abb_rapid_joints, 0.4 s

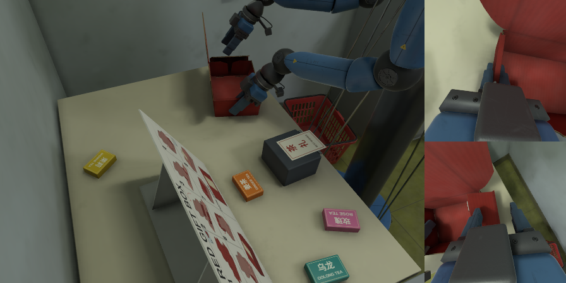R joints 10 -15 106 11 -58 -18, 455 -244 908, 55 7 -83, 9 -100 -3, 64. L joints -46 -6 80 -38 -54 69, 428 17 832, 63 7 -77, 11 -99 0, 13. Torso joints 824. Base. Camera 468 855 1537, 3 -70 -72, -100 -4 0
T_ROB_R: MoveAbsJ [10.1,-15.4,105.6,11.4,-58.1,-17.8], vmax, fine, tool0;
T_ROB_R: g_MoveTo 64.2;
T_ROB_L: MoveAbsJ [-45.8,-5.5,80.0,-38.0,-54.2,69.3], vmax, fine, tool0;
T_ROB_L: g_MoveTo 12.8;
Set_torso [824.4];
Set_base [0.0,0.0,0.0];

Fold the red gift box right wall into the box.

T_ROB_R: MoveAbsJ [1.8,-18.1,101.0,10.6,-44.1,-10.3], vmax, fine, tool0;
T_ROB_R: g_MoveTo 60.2;
T_ROB_L: MoveAbsJ [-45.9,-5.4,78.9,-39.1,-52.7,70.4], vmax, fine, tool0;
T_ROB_L: g_MoveTo 3.9;
Set_base [0.0,-0.1,0.0];
